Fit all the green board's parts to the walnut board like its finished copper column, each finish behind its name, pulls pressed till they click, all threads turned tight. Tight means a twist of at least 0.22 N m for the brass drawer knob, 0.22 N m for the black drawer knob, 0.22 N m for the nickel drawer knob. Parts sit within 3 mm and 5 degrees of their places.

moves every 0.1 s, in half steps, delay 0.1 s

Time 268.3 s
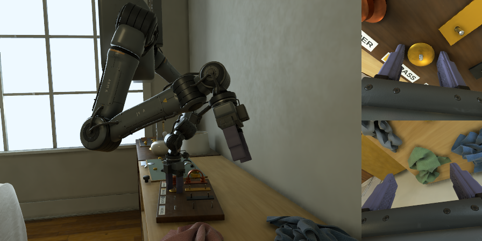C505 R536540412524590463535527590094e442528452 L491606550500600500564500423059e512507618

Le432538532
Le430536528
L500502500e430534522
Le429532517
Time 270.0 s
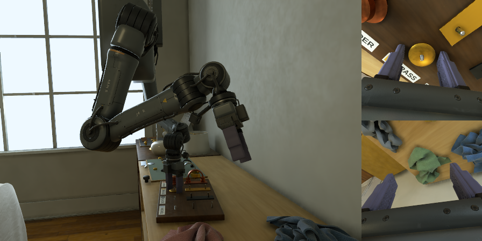C505 R536540412524590463535527590094e442528452 L491606550500600500564500423058e466525625

L501464498500496500500e461512478
L504462501500476500500e443516469
L508470506500456500500e422516459
L511480512500440500500e404510457
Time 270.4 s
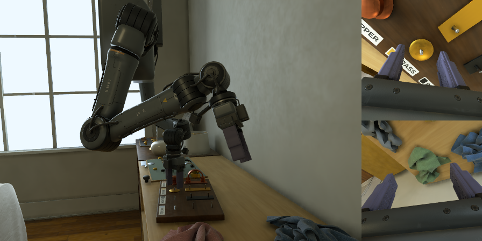C505 R536540412524590463535527590094e442528452 L492599551500600499573500432059e454527619

L510488513502428501500e411502463
L511490515503424500500e435496475
L515488513501422498500e454494483
L515488513501422498500
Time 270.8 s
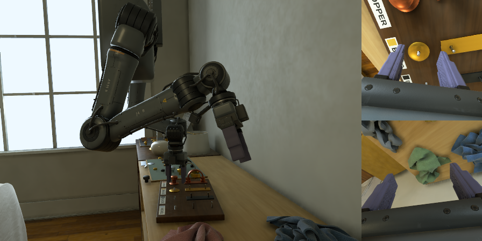C505 R536540412524590463535527590094e442528452 L494597554499600500598501480059e437527612

L513488513500424500500
L513490513500426500500
L514490514501426498500
L513490516501424498500
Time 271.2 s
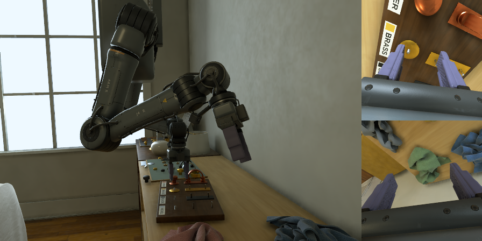C505 R536540412524590463535527590094e443528452 L497594557499600500592501539059e430526607

L513490516501424498500
L513490513500426500500
L514490514498426499500
L511490515500424500500
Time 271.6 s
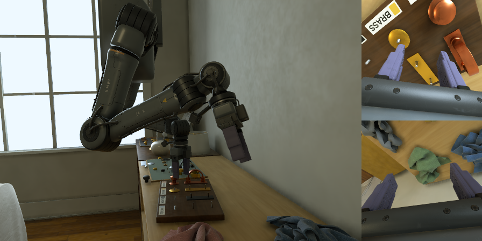C505 R536540412524590463535527590094e442528452 L500592560499600500555501584059e425525605

L512490517501424498500
L511492515501426498500
L511492515500424500500
L511492515500424500500
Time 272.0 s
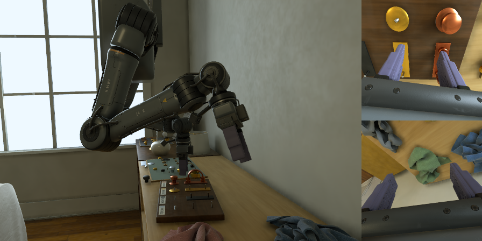C505 R536540412524590463535527590094e442528452 L503590564500600500499500600059e423524603

L510494516500426500500
L510494519500426500500
L513494521501426498500
L520490535501436498500
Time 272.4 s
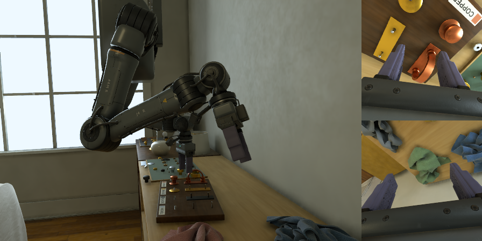C505 R536540412524590463535527590094e442528452 L505588568500600500443500582059e422524603

L528488557500450500484
L534490585500466500500
L537494609500480500500
L537498619502486501500e534516421
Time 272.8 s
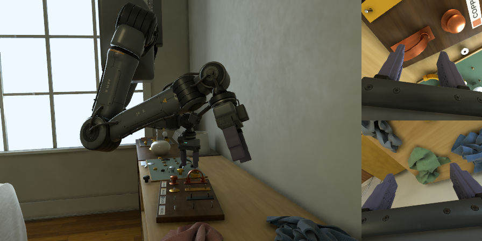C505 R536540412524590463535527590094e442528452 L512586583500600499419500558059e422525588

L536500620503484500500
L534498622503484500500
L530498624502486501500
L521500626503484500500
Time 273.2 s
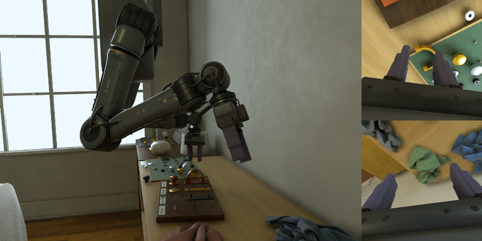C505 R536540412524590463535527590094e442528452 L519586610500600499412500547043e437530578

L506502624503484500500
L485506625502482501500
L469506619500482500500
L450508611501482498500
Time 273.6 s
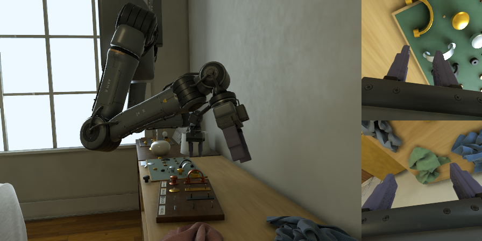C505 R536540412524590463535527590094e442528452 L518587637499600499406500534043e450532579

L432510602503482500500
L415512591503482500500
L405512580502484501500
L397512571502484501500
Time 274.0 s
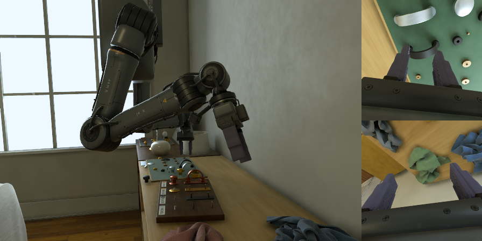C505 R536540412524590463535527590094e442528452 L502589658500600499402501519043e456533581

L394512568503486500500
L391514563502486501500
L394512563502486501500
L393512564502484501500
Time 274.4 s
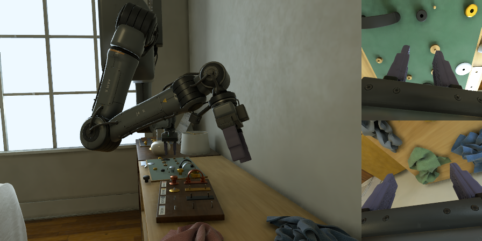C505 R536540412524590463535527590094e443528452 L478592672500600499400500507043e459533585

L393512564502484501500
L393512564502486501500
L394512563500486500500
L396510560500484500500
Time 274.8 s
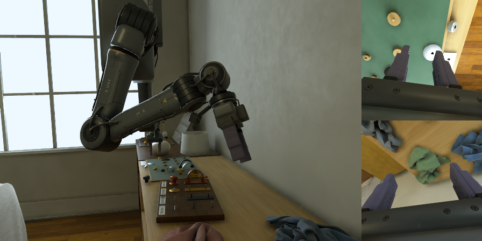C505 R536540412524590463535527590094e443528452 L454595686500600500400500495043e458533599

L405512556502486501500
L421520546502488501500
L442528535502492501500
L469530519500496503500
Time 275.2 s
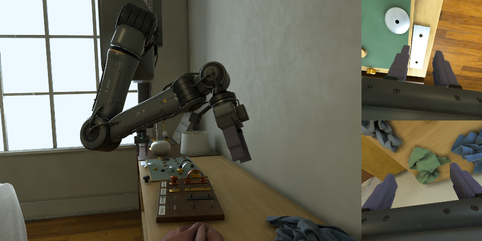C505 R536540412524590463535527590094e443528452 L434599698501600500401501484043e453530612

L488528505
L497518500
hold
hold
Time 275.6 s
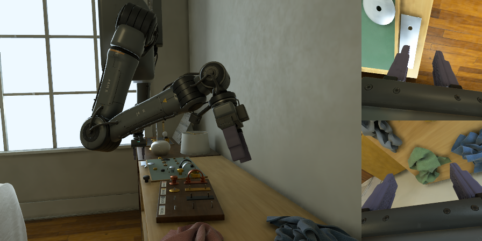C505 R536540412524590463535527590094e442528452 L431604699500600500401500483043e452529613

hold
L503516500
L502530501
L502530501501500498500
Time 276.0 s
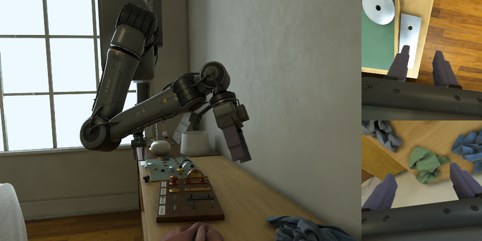C505 R536540412524590463535527590094e442528452 L432607699500600500401500483043e451529614

L500524500
L498518499
L494512501
L488508498
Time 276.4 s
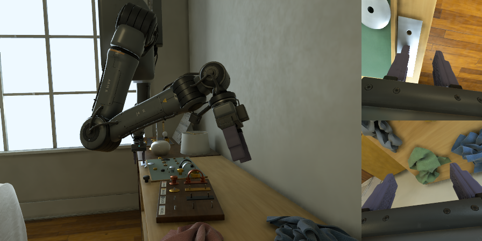C505 R536540412524590463535527590094e442528452 L431611699500600500401500484043e451528616

L483508496
L481508492
L482506490
L486506491
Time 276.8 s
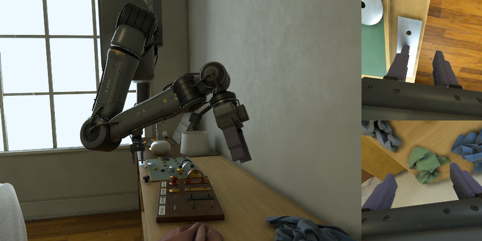C505 R536540412524590463535527590094e442528452 L428611700501600501401501484043e450528616

hold
hold
L498494496
L504480495
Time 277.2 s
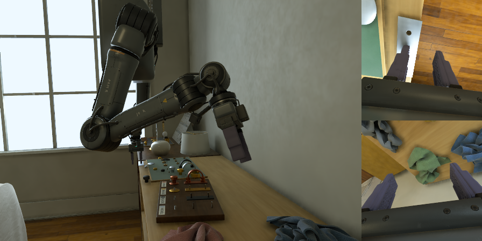C505 R536540412524590463535527590094e442528452 L427611699501600500401501483043e450528615

L519470502
L533470507
L532480505
L522488502
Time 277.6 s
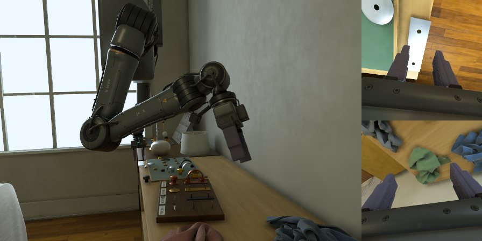C505 R536540412524590463535527590094e442528452 L433605700500600500401500484043e452529613

hold
L502498501
hold
hold
L500512503
